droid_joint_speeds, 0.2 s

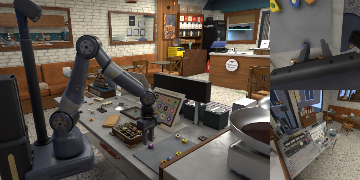R joints 27 29 99 0 52 43, 414 -181 79, 0 0 -100, -94 -34 0, 33. Torso joints 445. Base. Camera 19 -913 561, 40 88 -26, 91 -42 -3

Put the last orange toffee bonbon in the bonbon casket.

[0.45, 0.33, -0.53, 0.04, 0.22, 0.09, 0.70, 0.000, 0.000, 0.000, 0.00]
